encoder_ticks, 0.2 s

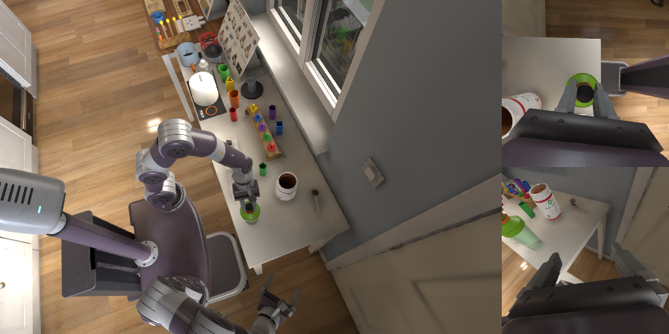R joints 45 0 55 110 -97 -55 -161, 378 -249 189, 61 54 -58, 66 -75 0, 94. L joints -6 12 18 122 -134 -39 -131, 346 55 203, -6 -44 -89, -99 13 0, 32. Torso joints 726. Base. Camera 307 -255 1228, 9 42 -90, 95 -30 -5
2557,2049,2671,3296,941,1421,215,94,1975,2181,2255,3434,526,1610,561,32,726,0,0,2048

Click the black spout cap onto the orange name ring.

2557,2049,2671,3296,941,1421,215,94,1965,2181,2251,3436,508,1625,585,22,726,0,0,2048
